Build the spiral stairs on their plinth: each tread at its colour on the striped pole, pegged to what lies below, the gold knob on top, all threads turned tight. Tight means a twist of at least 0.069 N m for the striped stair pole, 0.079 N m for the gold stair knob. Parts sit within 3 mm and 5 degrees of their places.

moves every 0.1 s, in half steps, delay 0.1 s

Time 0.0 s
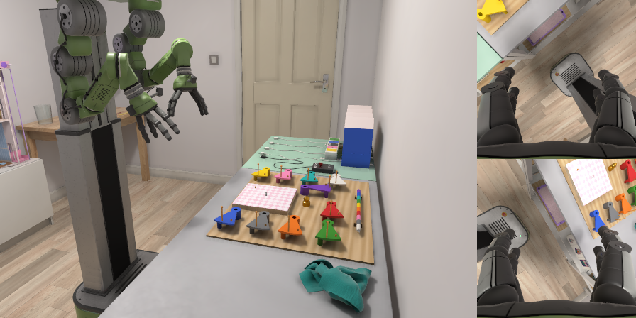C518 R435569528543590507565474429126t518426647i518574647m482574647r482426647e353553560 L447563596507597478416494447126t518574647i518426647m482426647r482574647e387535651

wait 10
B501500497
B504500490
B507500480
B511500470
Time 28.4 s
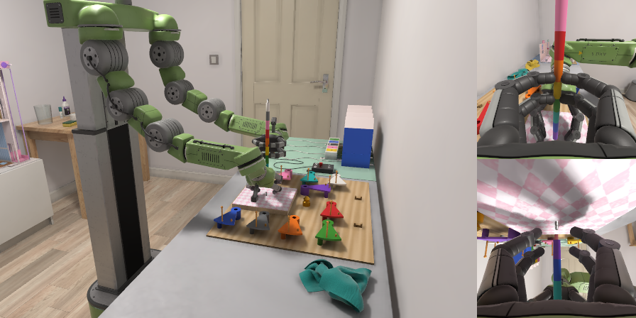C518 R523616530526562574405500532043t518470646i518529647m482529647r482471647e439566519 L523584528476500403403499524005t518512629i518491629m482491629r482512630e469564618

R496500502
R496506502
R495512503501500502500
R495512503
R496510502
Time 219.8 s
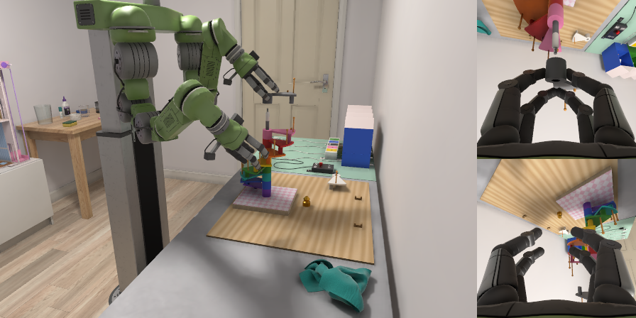C518 R510574479557571541441500581044t518470647i518530646m482529646r482470647e433558512 L526536529570571495509499600023t519518646i518479646m482495646r482505646e464546584

hold
hold
hold
hold
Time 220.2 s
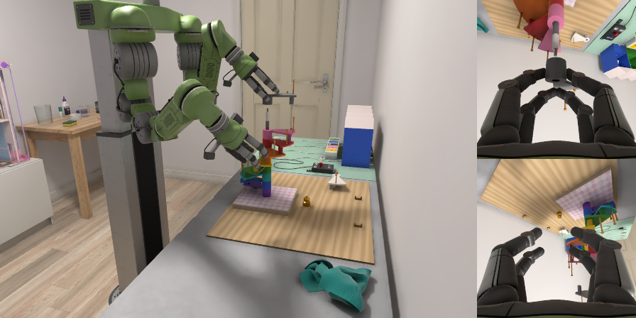C518 R510573480557571541441500581044t518470647i518530646m482529646r482470647e433558512 L526536529570571494509499600023t519518646i518479646m482495646r482505646e464546584

hold
hold
L497500504
hold
hold
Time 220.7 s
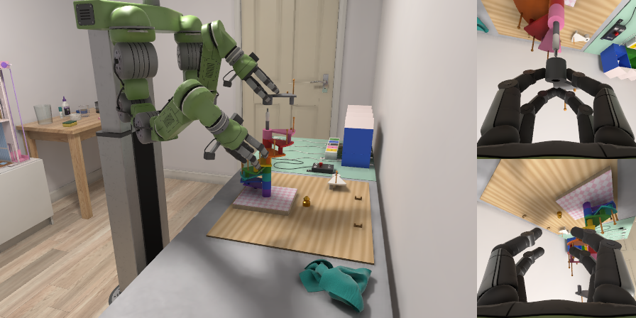C518 R509573480557571541441500581044t518470647i518530646m482529646r482470647e433558512 L526536529570571494509499600023t519518646i518479646m482495646r482505646e464546585

hold
L499508503
L499520503499500498500
L499524503
L497526504
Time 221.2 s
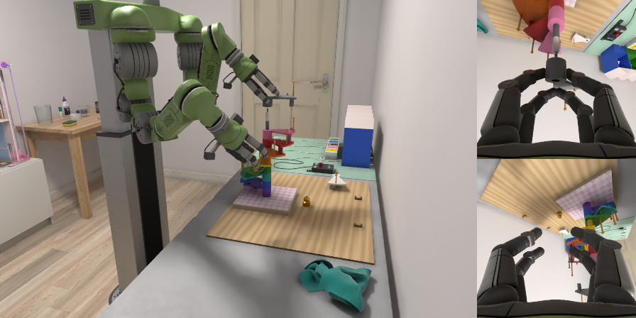C518 R510573479557571541441500581044t518470647i518530646m482529646r482470647e433558512 L526539529571570494509499600023t519518646i518479646m482495646r482505646e464549586

L497526504e497520504
Re501502497 L498526501e499524503
L498528501
L499530503
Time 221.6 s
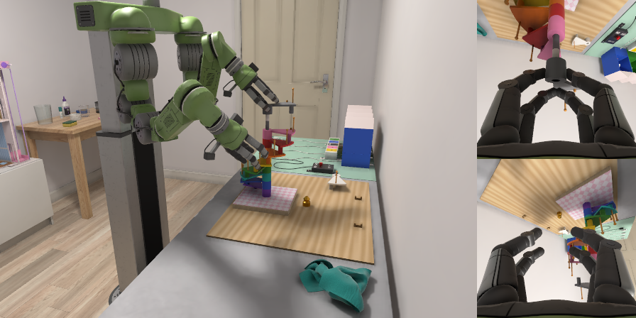C518 R510573479557571541441500581044t518470647i518530646m482529646r482470647e433558512 L526545529571570494509499600023t519518646i518479646m482495646r482505646e463553587

L497538504
L497538504
L497522504
L499508503
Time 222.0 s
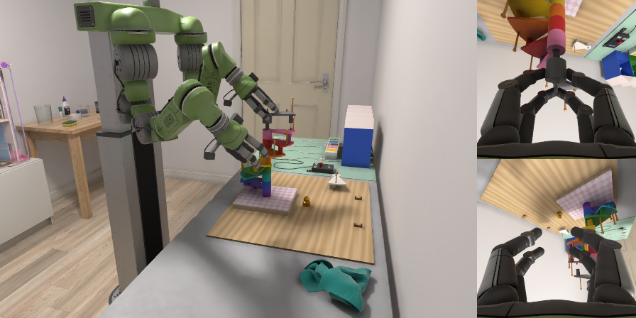C518 R510573480557571541441500581044t518470647i518530646m482529646r482470647e433558512 L526553529571570494509499600023t519518646i518479646m482495646r482505646e462558590

hold
hold
hold
hold
L498498505
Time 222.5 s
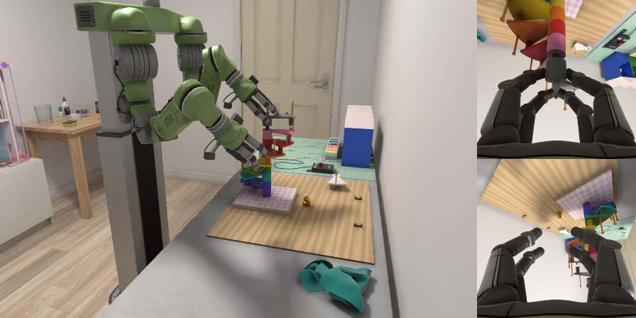C518 R510573479557571541441500581044t518470647i518530646m482529646r482470647e433558512 L526553529571570494509499600023t519518646i518479646m482495646r482505646e462558590

L498496505
hold
Lt500479491i500533484
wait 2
L497502504
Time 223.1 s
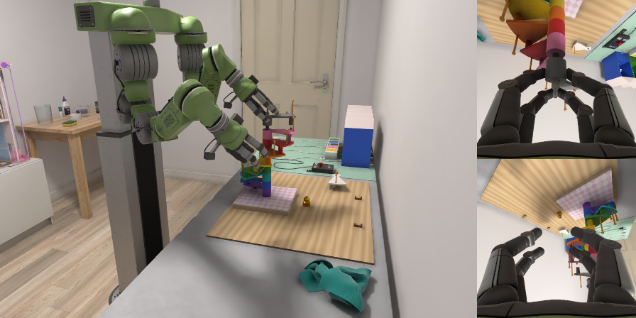C518 R510573479557571541441500581044t518470647i518530646m482529646r482470647e433558512 L526553529571570494509499600023t519518646i518479646m482495646r482505646e462558590

L497506504
L499510503500502500500
L499510503
L497510504
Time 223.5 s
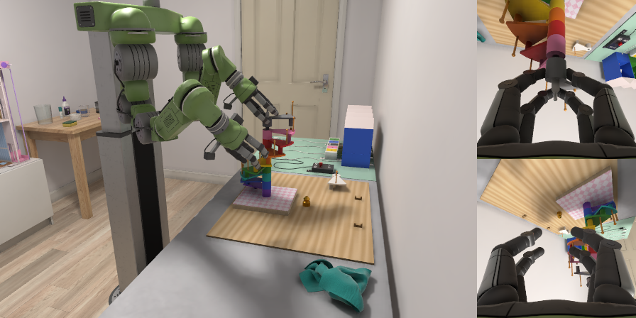C518 R510573479557571541441500581044t518470647i518530646m482529646r482470647e433558512 L526555529571570493510499600023t519518646i518479646m482495646r482505646e462559591

L497510504
L499510503
L499508503
hold
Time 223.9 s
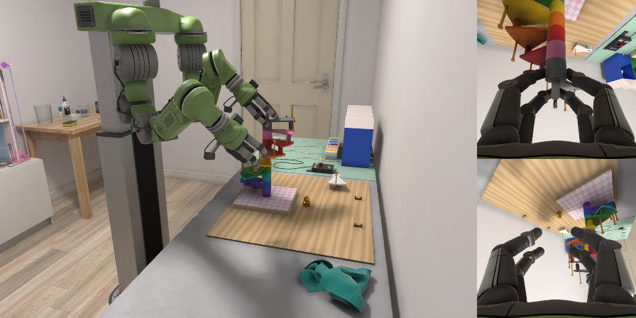C518 R510573479557571541441500581044t518470647i518530646m482529646r482470647e433558512 L526557529571570493510499600023t519518646i518479646m482495646r482505646e462560591

hold
hold
Lt500487495i500521492m500521488r500479489
Lt500498499i500504499m500504498r500496498
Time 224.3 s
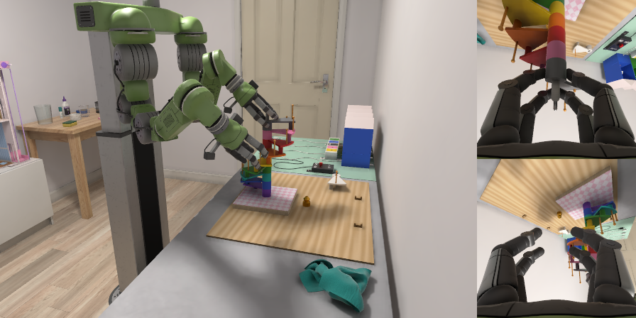C518 R510573479557571541441500581044t518470647i518530646m482529646r482470647e433558512 L526557529571570493510499600024t518519646i518479646m482495646r482505646e462560591

Lt500501500i500499500m500499500r500501500
Lt500501500i500499500m500499500r500501500
L499500503t500502500i500499500m500499500r500501500
Lt500502500i500498500m500498500r500502500
Lt500508500i500493500m500490499r500510499
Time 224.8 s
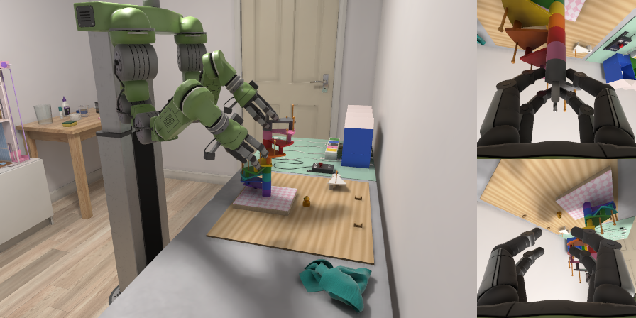C518 R510573479557571541441500581044t518470647i518530646m482529646r482470647e433558512 L526557529571570493510499600029t518521646i518476646m482493647r482508647e462560591

L496494504t500513500i500487500m500479499r500521499
L484484504t500509500i500490500m500479500r500520500
L471472505t500503500i500495500
L456460506t500498500i500501500
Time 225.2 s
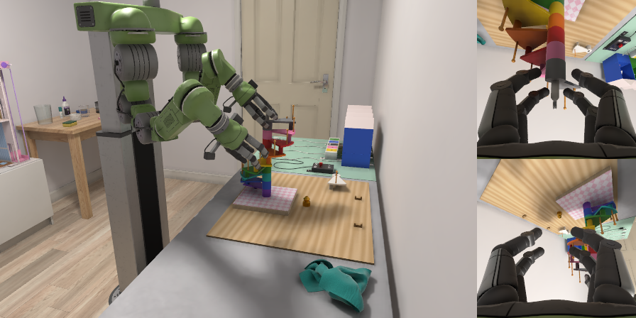C518 R510573479557571541441500581044t518470647i518530646m482529646r482470647e433558512 L524555529571570493510499600051t518532646i518466646m482474647r482526646e461558591

L450452507i500503500
L457446512500502500500i500504500
L473444518500508500500
L507444532501520502500
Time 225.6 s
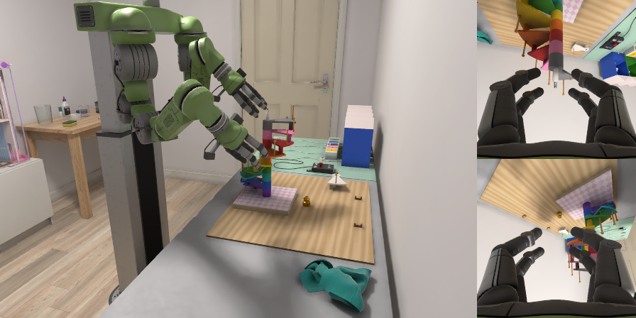C518 R509573479557571542441500581044t518470647i518530646m482529646r482470647e433558512 L514545531571570492512500599046t518530646i518468646m482470647r482529647e458553591

L544446547499530503500
L577468556499538503500
L597490555501544502500
L593510548501542502500
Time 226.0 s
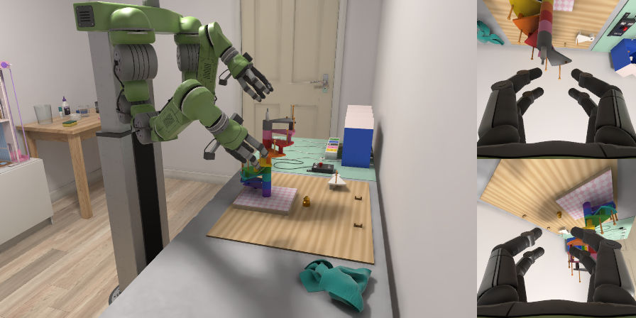C518 R510573480557571541441500581044t518470647i518530646m482529646r482470647e433558512 L526536540565572475535500594045t518530646i518469646m482470647r482529647e466554598

L580522539501536502500
L564528531500532500500
L558534527500530500500
L561546528503530501500
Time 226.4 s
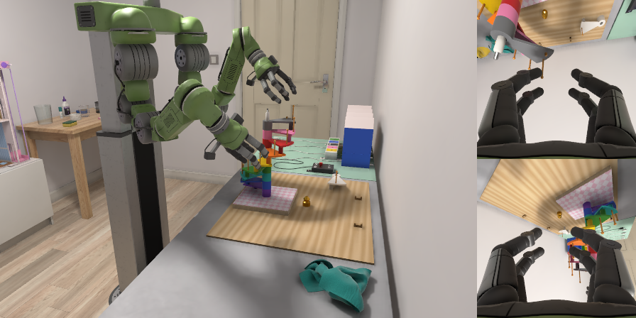C518 R510573479557571541441500581044t518470647i518530646m482529646r482470647e433558512 L543542547555573459559500580045t518530646i518469646m482470647r482529647e475558605

L568558529503532501500
L573572531501536502500
L575580534501536502500
L573586535503534501500
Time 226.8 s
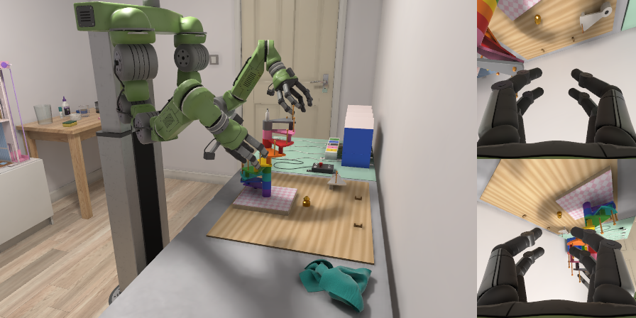C518 R510573479557571541441500581044t518470647i518530646m482529646r482470647e433558512 L558556552542574448578500563045t518530646i518469646m482470647r482529647e483563611

L571590536503532501500
L568594538503528501500
L567594540502522499500
L564594544504516498500
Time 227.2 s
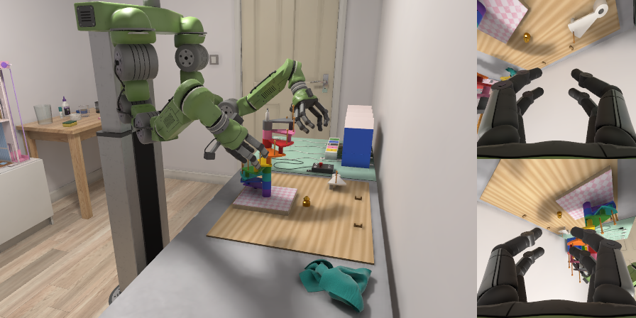C518 R510573480557571541441500581044t518470647i518530646m482529646r482470647e433558512 L573575560528576441590501543045t518530646i518469646m482470647r482529647e492566616

L562594548504514500500
L559594551504512500500
L557592552504510500500
L550586547504516500500
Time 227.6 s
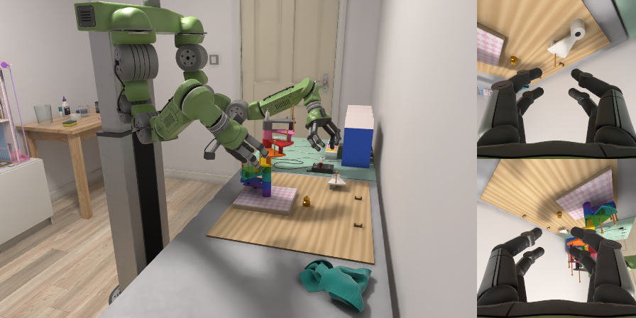C518 R510573480557571541441500581044t518470647i518530646m482529646r482470647e433558512 L587596570521577440594501533045t518530646i518469646m482470647r482529647e501567620

L538576537504522500500
L522550518504522500500
L505522502504518498500
L498506496504510498500
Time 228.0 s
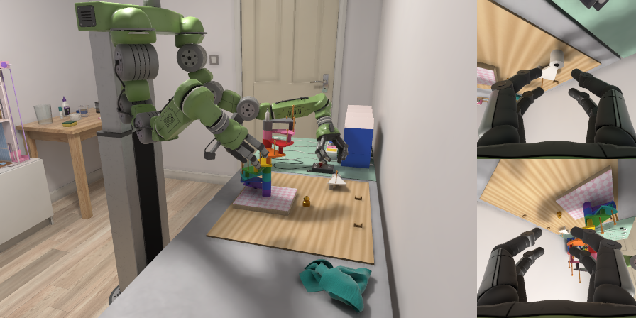C518 R510573480557571541441500581044t518470647i518530646m482529646r482470647e433558512 L594610576511578438598501518045t518530646i518469646m482470647r482529647e511562622

hold
hold
hold
L498498501
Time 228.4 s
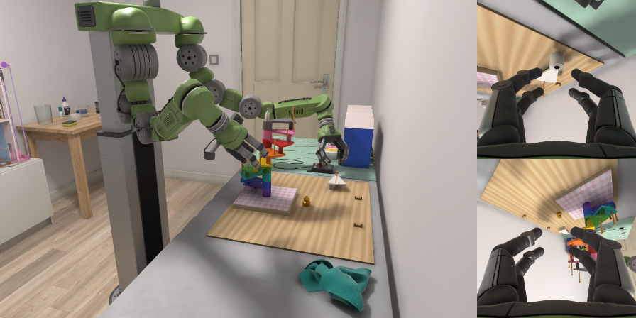C518 R510573480557571541441500581044t518470647i518530646m482529646r482470647e433558512 L594610576510579439599500516045t518530646i518469646m482470647r482529647e511562622

hold
hold
L497498499
hold
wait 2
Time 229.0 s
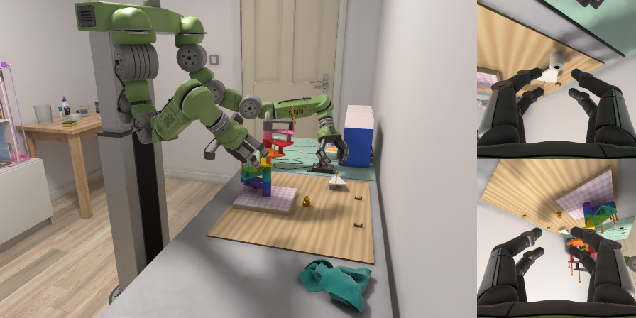C518 R510573480557571541441500581044t518470647i518530646m482529646r482470647e433558512 L594610576510579439599500516045t518530646i518469646m482470647r482529647e511562621

L500514487
L503532474
L502538468
L503536470
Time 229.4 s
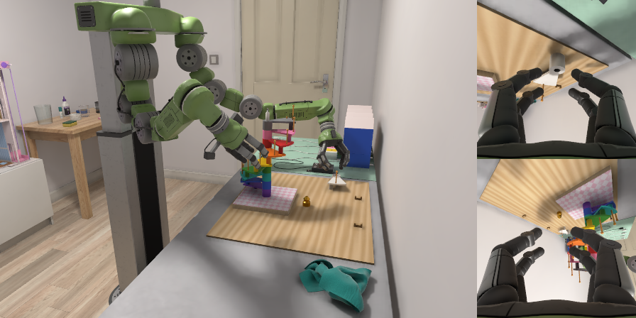C518 R510573480557571541441500581044t518470647i518530646m482529646r482470647e433558512 L595616571509579439599500515045t518530646i518469646m482470647r482529647e512562619

L504530476501500497500
L500522482
L498512492
L497504499
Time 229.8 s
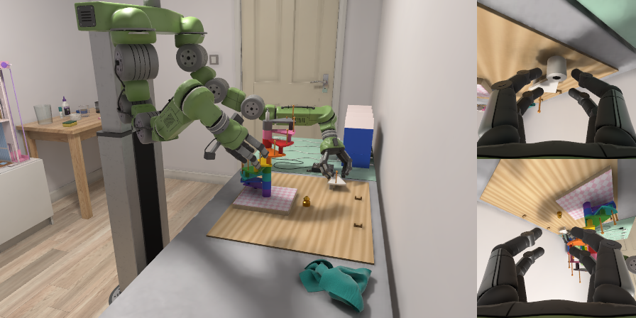C518 R510573480557571541441500581044t518470647i518530646m482529646r482470647e433558512 L595621567510579439599499515045t518530646i518469646m482470647r482529647e513562617

hold
Lt500498500i500502500m500503500r500497500
Lt500496500i500504500m500505500r500495500
Lt500496500i500504500m500505500
Lt500496500i500504500m500505500r500495500
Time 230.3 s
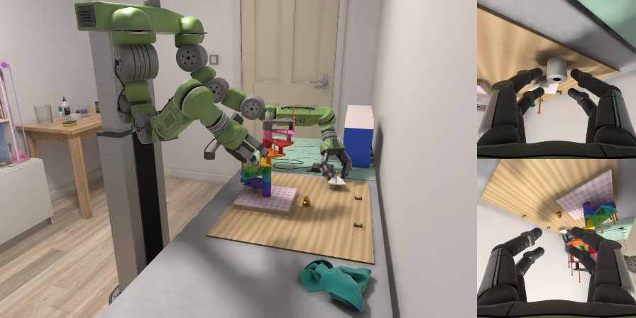C518 R510573480557571541441500581044t518470647i518530646m482529646r482470647e433558512 L596621567510579439599499515040t518527646i518472646m482473647r482526647e513562617

Lt500496500i500504500m500505500r500495500
Lt500496500i500504500m500505500r500495500
Lt500496500i500504500m500505500r500495500
Lt500496500i500504500m500505500r500495500
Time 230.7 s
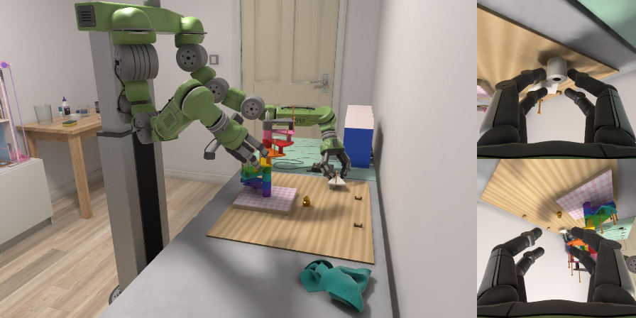C518 R510573480557571541441500581044t518470647i518530646m482529646r482470647e433558512 L596621567510579439599499515030t518523646i518476646m482479647r482521647e513562617

Lt500496500i500504500m500505500r500495500
Lt500501500i500499500m500505500r500495500
Lm500505500r500495500
Lm500505500r500495500
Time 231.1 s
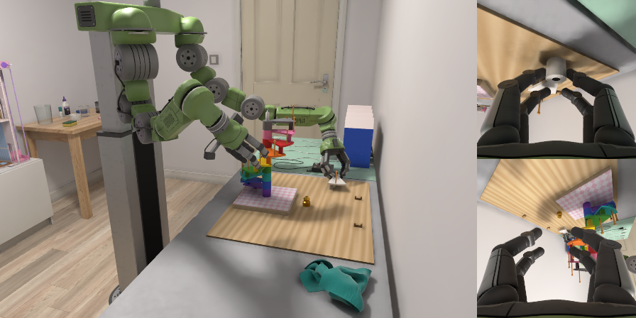C518 R510573480557571541441500581044t518470647i518530646m482529646r482470647e433558512 L596621567510579439599499515028t518521647i518477647m482484647r482515647e513562617

Lm500505500r500495500
Lm500505500r500495500
Lm500505500r500495500
Lm500505500r500495500
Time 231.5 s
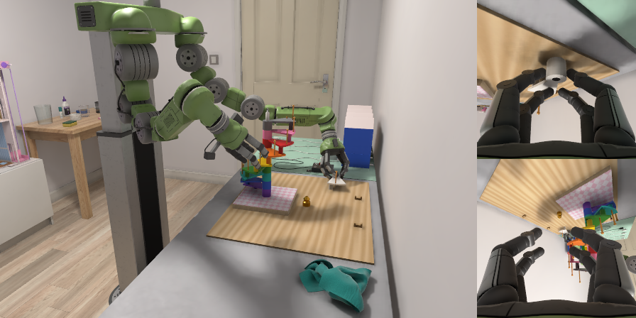C518 R510573480557571541441500581044t518470647i518530646m482529646r482470647e433558512 L596621567510579439599499515030t518522646i518476646m482490647r482510647e513562617

Lm500505500r500495500
Lt500491497i500513496m500512494r500488494
Lt500498500i500502500m500503499r500497499
Li500501500m500504499r500496499
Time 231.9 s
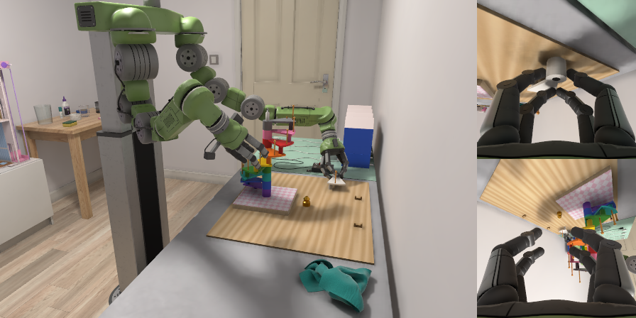C518 R510573480557571541441500581044t518470647i518530646m482529646r482470647e433558512 L596621567510579439599499515026t518520646i518479646m482494646r482506646e513562617

Lt500491497i500514495m500516492r500484492
Lt500481492i500527488m500528483r500472483
Lt500477490i500532485m500533478r500467478
hold
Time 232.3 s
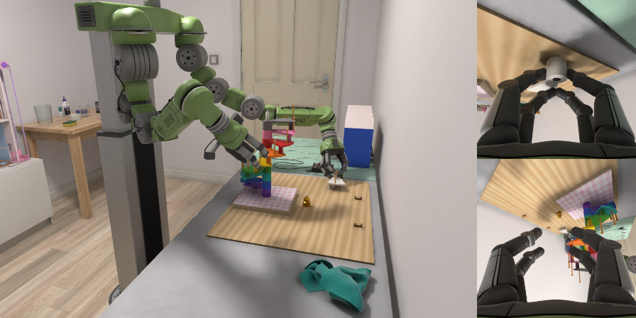C518 R510573480557571541441500581044t518470647i518530646m482529646r482470647e433558512 L596621567510579439599499515023t518519646i518480645m482495646r482504646e513562617

Lt500478490
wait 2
L497480499
L497462499500498500500
L496456500500488500500
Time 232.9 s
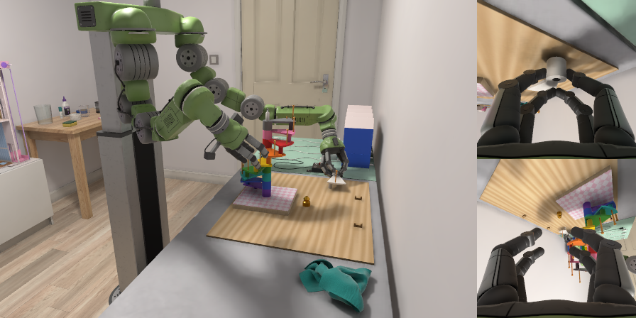C518 R510573480557571541441500581044t518470647i518530646m482529646r482470647e433558512 L596617567511579440599499516023t518519646i518480645m482495646r482504646e513562617

L491460500500476500500
L479466499500464500500
L470472497500456500500
L455480495499448498500
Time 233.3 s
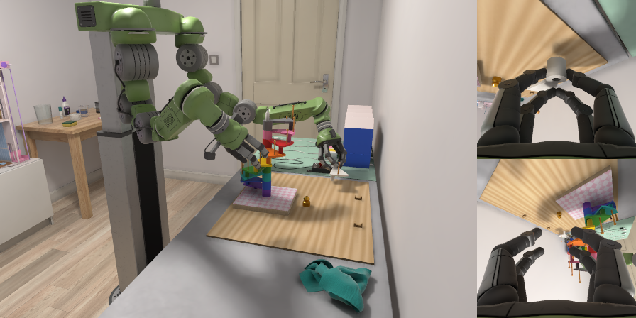C518 R510573480557571541441500581044t518470647i518530646m482529646r482470647e433558512 L592610567525579445591499540023t518519646i518480645m482495646r482504646e501569617

L445484494499444498500
L436492496500440500500
L429500497500438500500
L425508497499440498500
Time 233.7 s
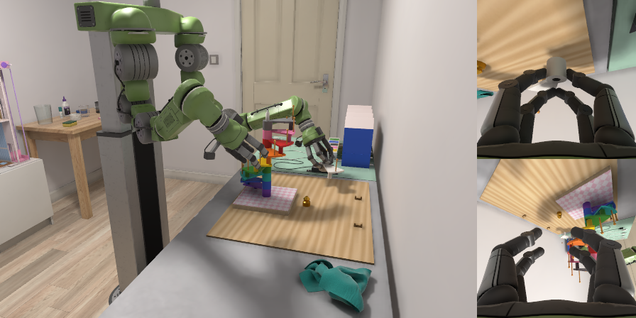C518 R509573480557571541441500581044t518470647i518530646m482529646r482470647e433558512 L580608566548579461565498576023t518519646i518480645m482495646r482504646e480578616

L423510498499442498500
L420512497500446500500
L422514496500450500500
L433524495500450500500
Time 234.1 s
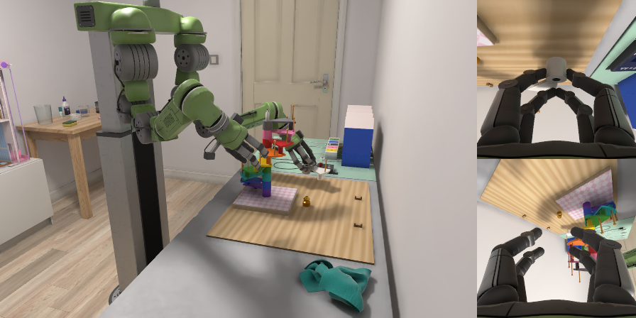C518 R510573480557571541441500581044t518470647i518530646m482529646r482470647e433558512 L563611566560578484529498596023t518519646i518480645m482495646r482504646e464582618

L449534496500454500500
L472544498500470500500
L491548500
L499530503
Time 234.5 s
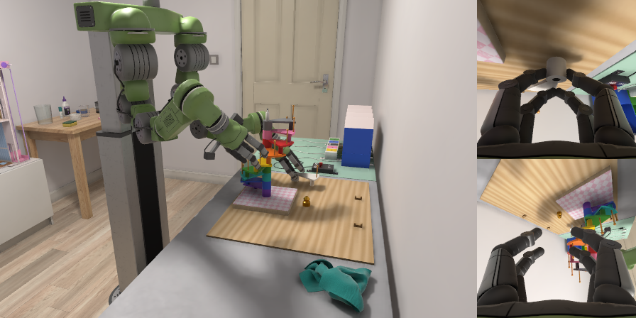C518 R510573479557571541441500581044t518470647i518530646m482529646r482470647e433558512 L556620566563578498507497600023t518519646i518480645m482495646r482504646e460583618

L499508503
hold
hold
Lt500489496i500517494m500518491r500482491
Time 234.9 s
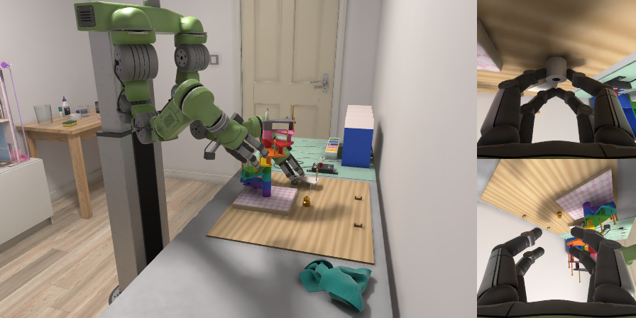C518 R509573480557571541441500581044t518470647i518530646m482529646r482470647e433558512 L556621566562578498507497600024t518519646i518480645m482495646r482505646e460583618

Lt500501500i500501500m500501500r500499500
Li500499500m500499500r500501500
R501494506 Lt500501500i500499500m500499500r500501500
R504472527500506500500 Lt500501500i500498500m500499499r500501499
R510448551500514500500 L498496501t500502499i500498499m500498499r500502499
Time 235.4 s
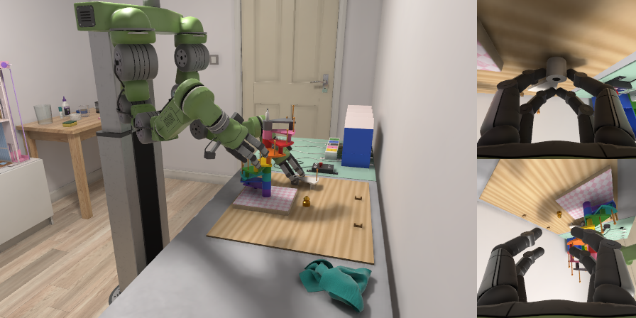C518 R510571482558571541443500582044t518470647i518530646m482529646r482470647e432558514 L556621566562578498507497600028t518522646i518477646m482492647r482507647e460583618

R514430569500518500500 Lt500509500i500491500m500488500r500512500
R516424577500520500500 L496494504t500512500i500488500m500479500r500521500
R515428575500520500500e495496518 L484482504t500509501i500491501m500481500r500520500e495510503
R513436572500520500500 L472466503t500502501i500497501m500487500
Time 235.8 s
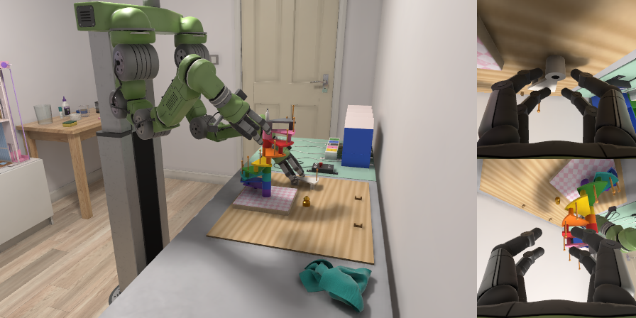C518 R514556497563571531456501590044t518470647i518530646m482529646r482470647e430557521 L555619566562578497507497600049t518532646i518467646m482476647r482524646e460584618

R512436579500522500500 L461450502t500498501i500501501
R512434592500526500500 L460436504500502500500t500497500i500503500
R509440603502532499500 L487418513500510500500i500503500
R505450605502536499500 L520404522499518498500
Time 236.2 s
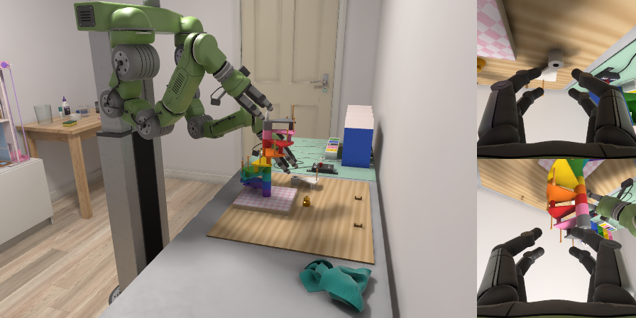C518 R517543515568571517475501597044t518470647i518530646m482529646r482470647e431558527 L549605567563578495511498599045t518530647i518469647m482470647r482529646e457582620

R503466595501534502500 L545400531499524498500
R504480585501532502500 L560402539499528498500
R505494578502532499500 L564404548498528496500
R504506576502532499500 L559406556498528496500
